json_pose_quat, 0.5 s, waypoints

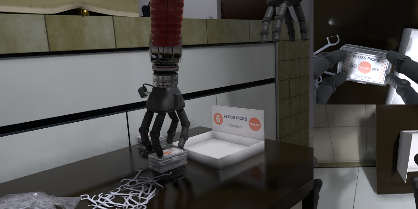R 511 13 295, 0 0 -100, 0 100 0, 126, tips 18 -74 147, 18 74 147, -18 74 147, -18 -74 147. L 603 399 54, 11 1 -99, 14 -99 0, 52, tips 18 35 147, 18 -34 146, -18 -36 149, -18 37 148. Camera 61 794 260, 81 -57 -15, -58 -81 -8
{"right": {"position": [0.511, 0.013, 0.295], "rotation": [0.001, 0.000, -1.000, 0.000], "gripper": 0.126, "thumb": [0.018, -0.074, 0.147], "index": [0.018, 0.074, 0.147], "middle": [-0.018, 0.074, 0.147], "ring": [-0.018, -0.074, 0.147]}, "left": {"position": [0.603, 0.399, 0.054], "rotation": [0.002, -0.996, -0.068, -0.056], "gripper": 0.052, "thumb": [0.018, 0.035, 0.147], "index": [0.018, -0.034, 0.146], "middle": [-0.018, -0.036, 0.149], "ring": [-0.018, 0.037, 0.148]}}

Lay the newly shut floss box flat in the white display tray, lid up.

{"left": {"position": [0.603, 0.399, 0.057], "rotation": [0.001, -0.942, -0.334, -0.037], "gripper": 0.074, "thumb": [0.018, 0.046, 0.147], "index": [0.018, -0.045, 0.146], "middle": [-0.018, -0.045, 0.147], "ring": [-0.018, 0.045, 0.147]}}
